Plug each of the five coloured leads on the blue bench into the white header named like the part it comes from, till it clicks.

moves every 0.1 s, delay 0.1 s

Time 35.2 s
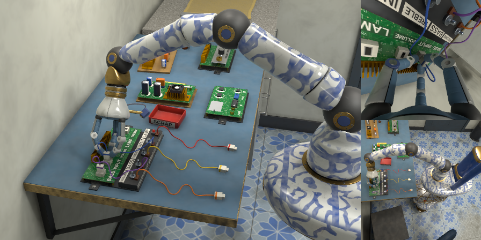C534 R454695504487585448482447417014t500486646i514508647m487508647e533611515

Ri465492478m536492477
R500508498i464492478
R500508500i464492477
R500508502m536492476
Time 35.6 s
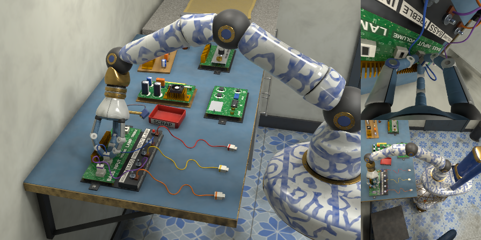C534 R454696504487585448482447417014t500486646i514507647m487508647e533611515

R501506501
R500506500i463492476m536491476
R500507498
R499507496
hold
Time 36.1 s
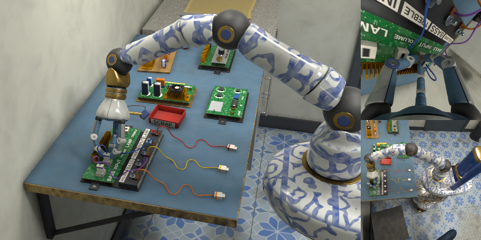C534 R454696504487585448482447417014t500487646i514508647m487508647e533611515

hold
R500507499
R500507500
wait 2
R500505500t500503500i482497492m517496492
R500503500t500504501i494499498m506498498
R500501500i497499499m503499499
R500499500t500495500i499500499m501500499
